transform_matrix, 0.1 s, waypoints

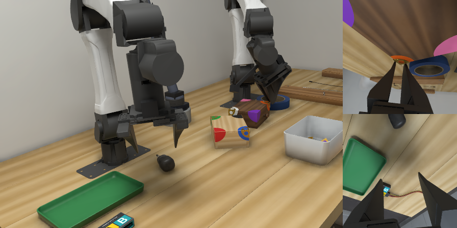R 267 -342 113, 8 0 -100, 67 74 5, 75. L 225 207 55, 27 41 -87, -83 55 0, 17. Camera 757 -790 407, -66 67 -33, 73 68 -7
right matrix: -0.738 0.670 0.081 0.267 0.672 0.741 -0.004 -0.342 -0.063 0.052 -0.997 0.113; gripper: 0.075
left matrix: -0.480 -0.834 0.272 0.225 -0.728 0.552 0.407 0.207 -0.489 -0.003 -0.872 0.055; gripper: 0.017

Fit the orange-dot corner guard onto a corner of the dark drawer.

right matrix: -0.739 0.668 0.092 0.268 0.670 0.742 -0.010 -0.342 -0.076 0.054 -0.996 0.115
left matrix: -0.484 -0.832 0.270 0.221 -0.724 0.554 0.411 0.201 -0.492 0.003 -0.871 0.056
